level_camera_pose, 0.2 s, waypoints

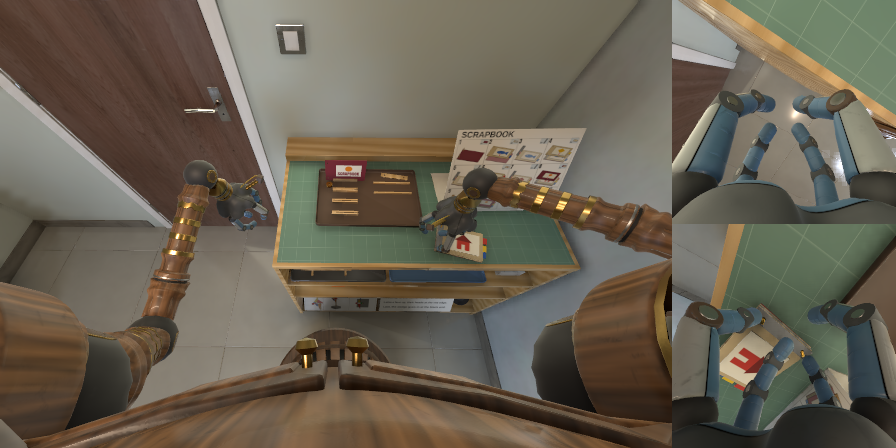R 374 815 424, 1 100 0, 28 0 96, 88, tips 0 -53 179, 55 0 179, 0 55 179, 5 0 166. L -296 815 503, 24 96 14, 94 -20 -27, 40, tips 0 30 179, 30 0 179, 0 -29 179, -30 0 179. Base. Camera 849, 0 87 50, 100 0 0
R594704356501600500528500596088t500500500i500500500m500500500r500500500 L426704376524596514594480473040t500500500i500500500m500500500r500500500 B500500500

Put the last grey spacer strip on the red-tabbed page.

R593704356501600500528499596073t500503499m500493498 Lr499500500
